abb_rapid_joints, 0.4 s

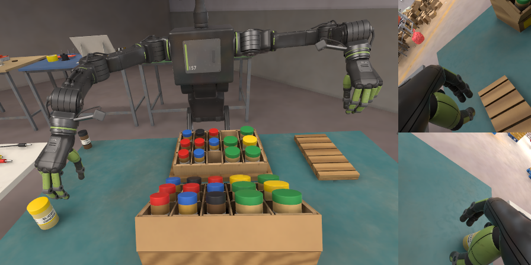R joints 89 37 -91 52 72 -55 31, 700 -340 918, -1 0 -100, 98 -18 -1, 54, tips 15 12 124, 24 81 125, 7 81 125, -10 40 66, -21 39 60. L joints 116 84 -106 99 85 -64 17, 481 457 1004, 0 -1 -100, -100 0 0, 15, tips 15 -32 124, 24 -62 126, 7 -62 125, -10 -41 66, -21 -39 59. Torso joints 375. Base. Camera 1116 47 1317, -85 -7 -51, -4 100 -7
T_ROB_R: MoveAbsJ [88.7,36.6,-91.0,51.6,72.0,-55.5,31.2], vmax, fine, tool0;
T_ROB_R: g_MoveTo 54.3;
T_ROB_R: Set_thumb [15.1,11.9,124.3];
T_ROB_R: Set_index [24.3,81.2,125.4];
T_ROB_R: Set_middle [6.7,81.4,125.4];
T_ROB_R: Set_ring [-9.8,39.9,66.1];
T_ROB_R: Set_little [-21.2,38.9,59.6];
T_ROB_L: MoveAbsJ [115.9,83.6,-105.7,99.3,84.5,-63.8,17.1], vmax, fine, tool0;
T_ROB_L: g_MoveTo 14.9;
T_ROB_L: Set_thumb [15.0,-31.8,124.2];
T_ROB_L: Set_index [24.0,-61.7,125.6];
T_ROB_L: Set_middle [6.7,-61.6,125.3];
T_ROB_L: Set_ring [-10.2,-40.6,66.0];
T_ROB_L: Set_little [-21.4,-38.8,59.3];
Set_torso [374.8];
Set_base [0.0,0.0,0.0];

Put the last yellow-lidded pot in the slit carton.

T_ROB_R: MoveAbsJ [88.4,36.5,-90.8,50.7,72.6,-55.1,30.3], vmax, fine, tool0;
T_ROB_R: g_MoveTo 54.4;
T_ROB_R: Set_thumb [15.0,11.7,124.3];
T_ROB_R: Set_index [24.2,81.3,125.4];
T_ROB_R: Set_middle [6.7,81.2,125.5];
T_ROB_R: Set_ring [-9.8,40.0,66.0];
T_ROB_R: Set_little [-21.0,38.8,59.7];
T_ROB_L: MoveAbsJ [116.0,83.1,-105.7,99.6,84.1,-64.1,17.8], vmax, fine, tool0;
T_ROB_L: g_MoveTo 14.8;
T_ROB_L: Set_thumb [15.0,-31.8,124.4];
T_ROB_L: Set_index [23.9,-62.3,125.7];
T_ROB_L: Set_middle [7.3,-62.0,124.4];
T_ROB_L: Set_ring [-10.3,-40.5,65.0];
T_ROB_L: Set_little [-20.6,-39.0,59.5];
Set_base [3.2,-10.6,0.0];
